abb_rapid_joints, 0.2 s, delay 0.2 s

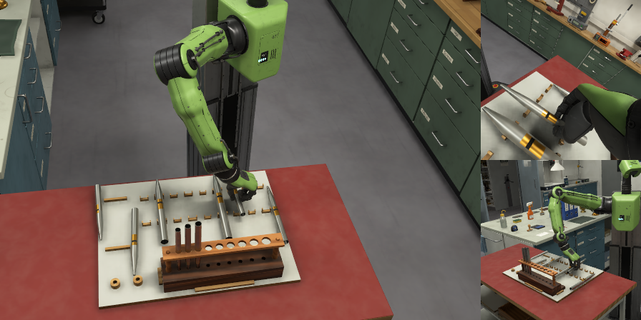R joints -53 132 110 23 72, 391 -285 965, -13 -8 -99, 30 95 -12, 12, tips 15 32 124, 23 59 125, 6 59 125, -9 36 63. Torso joints 763. Base. Camera 1262 -987 2167, -57 46 -68, 58 81 6
MoveAbsJ [-53.3,132.0,109.8,22.6,71.9], vmax, fine, tool0;
g_MoveTo 12.0;
Set_thumb [14.9,32.1,124.0];
Set_index [23.2,59.2,125.3];
Set_middle [5.6,59.0,125.0];
Set_ring [-9.4,35.8,63.2];
Set_torso [762.5];
Set_base [0.0,0.0,0.0];

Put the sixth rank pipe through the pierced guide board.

MoveAbsJ [-52.3,132.2,107.3,29.6,71.8], vmax, fine, tool0;
g_MoveTo 0.3;
Set_thumb [18.1,57.1,114.1];
Set_index [21.9,46.8,121.2];
Set_middle [5.4,47.6,119.8];
Set_ring [-9.5,36.4,62.6];
